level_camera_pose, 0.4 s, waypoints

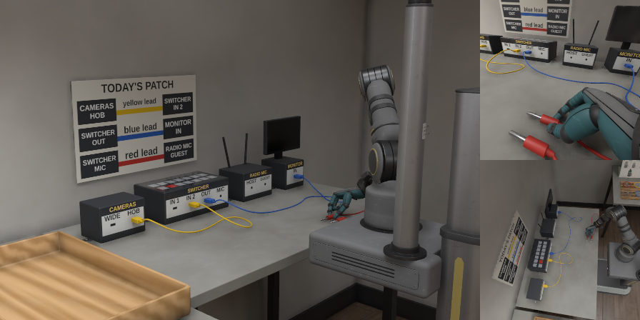R 285 511 1684, -49 77 -40, -63 0 77, 1, tips 14 29 104, 14 50 105, 5 37 57. Base. Camera 522, 0 20 98, 100 0 0
R571628671451577460437500577001t500500500i500500500m500500500 B500500500

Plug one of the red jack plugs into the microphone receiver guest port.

R571625671451577460437500577000t502520491i503480491m500501496
